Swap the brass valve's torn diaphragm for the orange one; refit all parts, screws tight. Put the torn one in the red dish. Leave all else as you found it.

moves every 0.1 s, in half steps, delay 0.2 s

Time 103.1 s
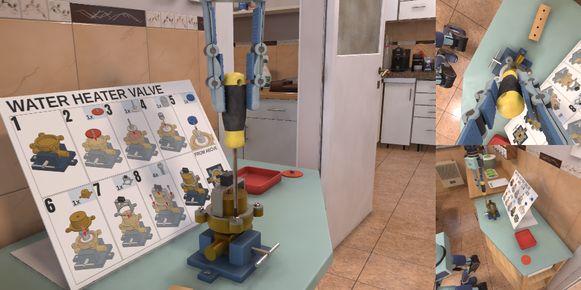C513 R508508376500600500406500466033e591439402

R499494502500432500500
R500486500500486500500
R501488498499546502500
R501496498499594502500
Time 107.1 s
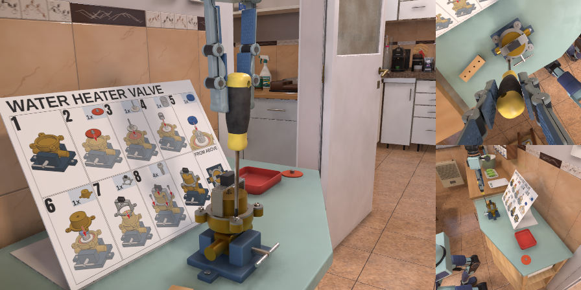C513 R507508376500600500570500572033e593437393

R500506500498392499500
R501506498498392499500
R501506498500392500500
R503506499500392500500
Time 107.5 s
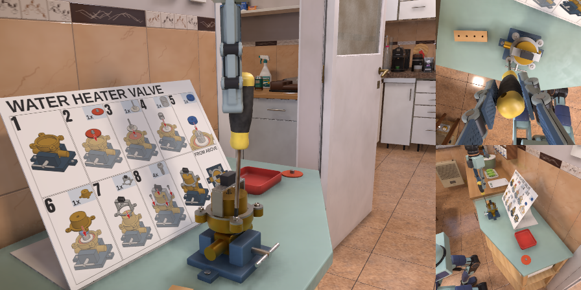C513 R507508376500600500496500600033e592438395

R502506501498392499500e497502521
R502506501498392499500
R502506501498390499500
R502506501498390499500
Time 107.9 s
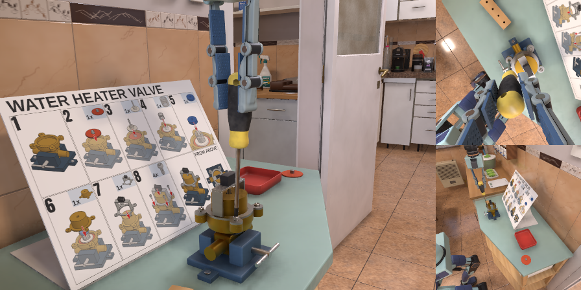C513 R507508376500600500425500566033e592438398

R502506501498390499500
R501506503498392499500
R501506503498392499500
R499506502500398500500
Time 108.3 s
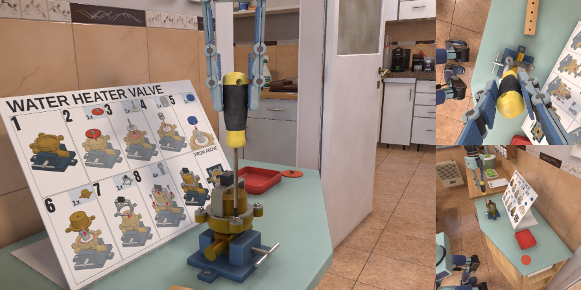C513 R508508376500600500401500490033e591439401

R500506500500436500500
R500506500498478499500
hold
hold
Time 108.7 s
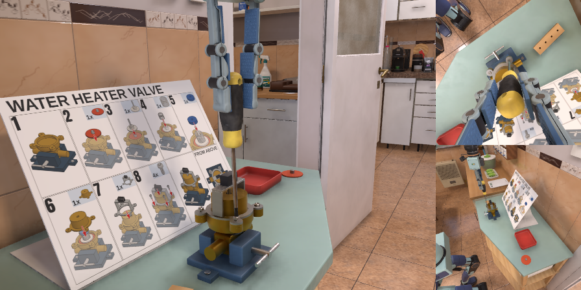C513 R508508376500600500422500437033e591439404

R501502498500492500500
R500500500500484500500
R500496500498478499500
R499492502498478499500
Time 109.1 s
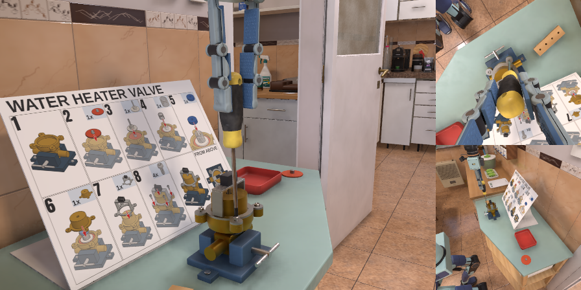C513 R508508376500600500425500433033e591439404

R500490500500482500500
R501490498500488500500
R504492500500506500500
R506494501500530500500
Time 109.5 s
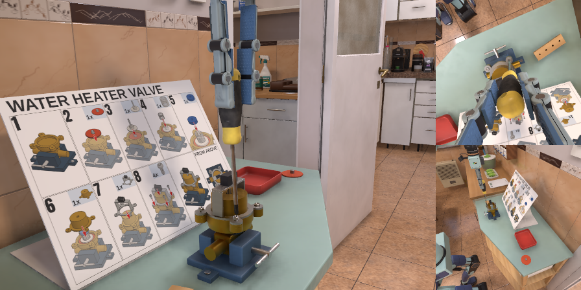C513 R508507376500600500436500423033e591440405

R509496500501568498500
R512498499501600498500
R513498499502612501500
R514498502500612500500
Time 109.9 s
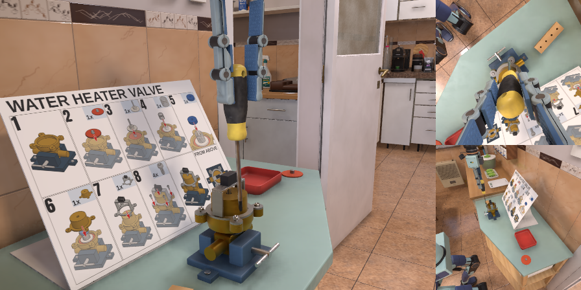C513 R509506376501600499413500452033e592439403

R515496506500616500500
R514498508501614498500
R514498508501614498500
R512498512501616498500
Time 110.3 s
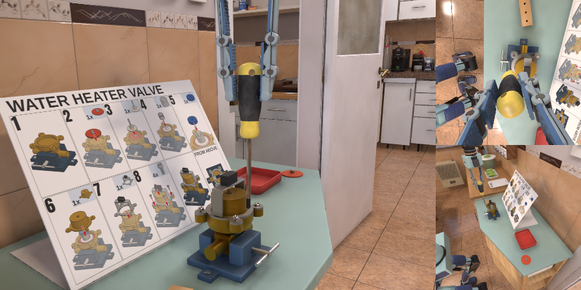C513 R512505377500600499406500535033e597436399

R511500514501614498500
R510500517500614500500
R507500518502616501500
R506500520503614499500
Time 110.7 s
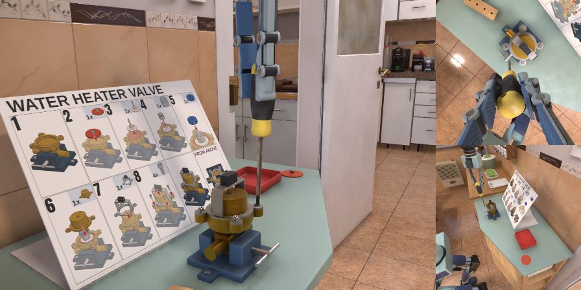C513 R515505380501600499467501595033e600435396

R503500519501614498500
R502500521500616500500
R500500520500614500500
R499502517500614500500
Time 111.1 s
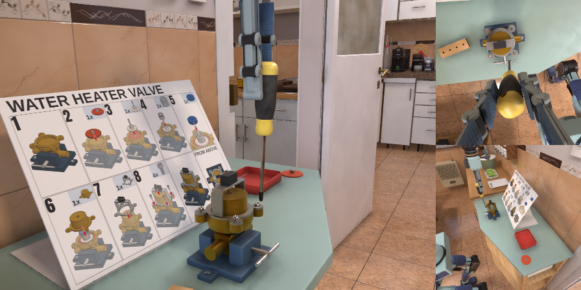C513 R516505384501600500553500585033e602434395

R497502516500614500500
R498502514502614501500
R499506513503616499500
R499510508501608498500
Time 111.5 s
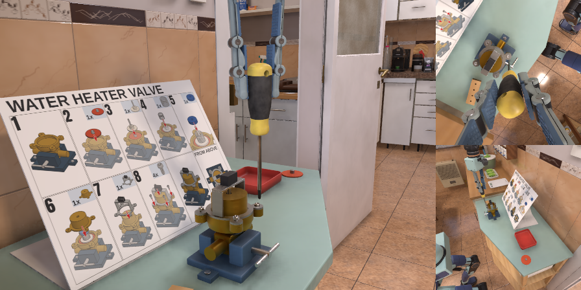C513 R516506388500600499599500514033e603434394

R498508505500564500500
R501502503500522500500
hold
hold
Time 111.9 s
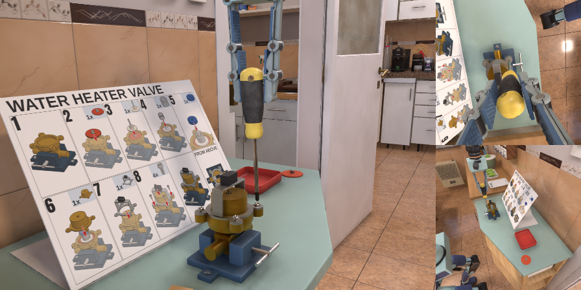C513 R515507390500600500589499454033e602434394

R500502500502538501500
R500506500502570501500
R500510500
R500514500499496502500
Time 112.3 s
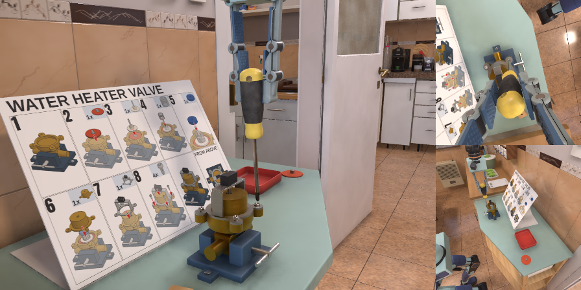C513 R515508390500600500577500437033e603434393

R498510499499446502500
R498506499500406500500e497502512
R496506498500388500500
R497506501500386500500
